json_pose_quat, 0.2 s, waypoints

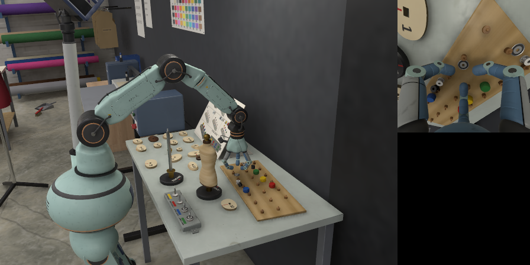R 577 -52 45, -1 0 -100, 100 -1 -1, 36, tips 0 -26 133, 23 13 132, -23 13 132. Base. Camera -75 -1384 782, 32 88 -35, 93 -35 -5
{"arm": {"position": [0.577, -0.052, 0.045], "rotation": [0.002, -0.710, -0.704, 0.003], "gripper": 0.036, "thumb": [0.000, -0.026, 0.133], "index": [0.023, 0.013, 0.132], "middle": [-0.023, 0.013, 0.132]}, "base": [0.000, 0.000, 0.000]}

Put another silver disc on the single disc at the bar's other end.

{"arm": {"position": [0.577, -0.054, 0.009], "rotation": [0.003, -0.709, -0.705, 0.000], "index": [0.022, 0.013, 0.133]}, "base": [0.001, 0.000, 0.000]}
